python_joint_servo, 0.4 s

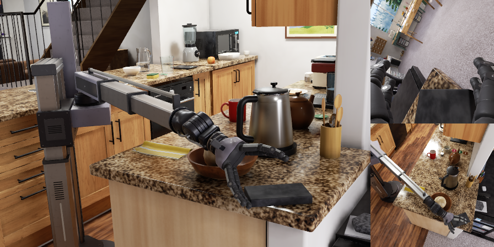R joints 71 313 318 29 -25 113, 533 -1243 1000, 49 -79 -37, -66 -5 -75, 126, tips 18 -74 146, 18 74 146, -18 74 146, -18 -74 147. Torso joints 762. Camera 201 -2191 1405, 15 96 -25, 99 -16 -4
arm.servo_j([1.238, 0.313, 0.318, 0.501, -0.439, 1.967])
arm.gripper.move(0.126)
arm.move_thumb(0.018, -0.074, 0.146)
arm.move_index(0.018, 0.074, 0.146)
arm.move_middle(-0.018, 0.074, 0.146)
arm.move_ring(-0.018, -0.074, 0.147)
torso.move(0.762)

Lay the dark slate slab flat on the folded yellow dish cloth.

arm.servo_j([1.232, 0.309, 0.314, 0.605, -0.464, 1.889])
arm.move_thumb(0.018, -0.075, 0.146)
arm.move_ring(-0.018, -0.074, 0.146)
